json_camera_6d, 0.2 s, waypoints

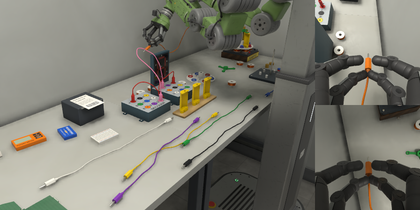R 224 -470 1743, 22 71 67, 63 41 -66, 12, tips 18 -14 131, 18 14 130, -18 8 144, -18 -4 142. L -39 -307 1473, -51 86 -2, -72 -41 57, 12, tips 18 14 131, 18 -14 130, -18 -7 144, -18 8 144. Base. Camera 560, 0 -90 -43
{"right": {"position": [0.224, -0.470, 1.743], "rotation": [0.743, -0.566, 0.357, 0.631, 0.415, -0.656], "gripper": 0.012, "thumb": [0.018, -0.014, 0.131], "index": [0.018, 0.014, 0.130], "middle": [-0.018, 0.008, 0.144], "ring": [-0.018, -0.004, 0.142]}, "left": {"position": [-0.039, -0.307, 1.473], "rotation": [-0.481, -0.298, -0.824, -0.716, -0.409, 0.566], "gripper": 0.012, "thumb": [0.018, 0.014, 0.131], "index": [0.018, -0.014, 0.130], "middle": [-0.018, -0.007, 0.144], "ring": [-0.018, 0.008, 0.144]}, "base": [0.000, 0.000, 0.000]}

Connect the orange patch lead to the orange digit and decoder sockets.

{"right": {"position": [0.210, -0.498, 1.734], "rotation": [0.792, -0.500, 0.351, 0.583, 0.449, -0.677], "gripper": 0.012, "thumb": [0.018, -0.014, 0.130], "index": [0.018, 0.014, 0.130], "middle": [-0.018, -0.002, 0.139], "ring": [-0.018, 0.002, 0.139]}, "left": {"position": [-0.052, -0.350, 1.457], "rotation": [-0.489, -0.188, -0.852, -0.746, -0.415, 0.520], "gripper": 0.012, "thumb": [0.018, 0.014, 0.130], "index": [0.018, -0.014, 0.130], "middle": [-0.018, 0.001, 0.140], "ring": [-0.018, -0.001, 0.140]}, "base": [0.000, 0.000, 0.000]}
